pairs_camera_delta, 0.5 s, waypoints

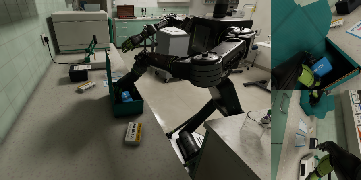R -53 -295 1143, -67 49 57, -46 33 -82, 96, tips 15 -12 123, 21 106 124, 4 106 125, -13 107 122, -28 104 102. L -52 32 792, 1 87 49, 97 -13 21, 50, tips 15 -13 125, 21 -78 125, 4 -78 125, -12 -78 121, -28 -75 109. Base. Camera 464, 0 -87 -50

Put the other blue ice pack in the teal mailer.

R: position x=+0 y=+0 z=+0 rotation rx=+0.1 ry=+0.0 rz=+0.1 thumb thumb_x=+0 thumb_y=+0 thumb_z=+0 ring ring_x=+0 ring_y=+0 ring_z=+0 little little_x=+0 little_y=+0 little_z=+0 | L: position x=+0 y=+11 z=+7 rotation rx=+0.0 ry=-0.1 rz=+0.0 grip=+8 thumb thumb_x=+0 thumb_y=+5 thumb_z=+0 index index_x=+0 index_y=-5 index_z=+0 middle middle_x=+0 middle_y=-4 middle_z=+0 ring ring_x=+0 ring_y=-5 ring_z=+0 little little_x=+0 little_y=-5 little_z=+0 | base forward=+0 left=+0 turn_left=+0.0
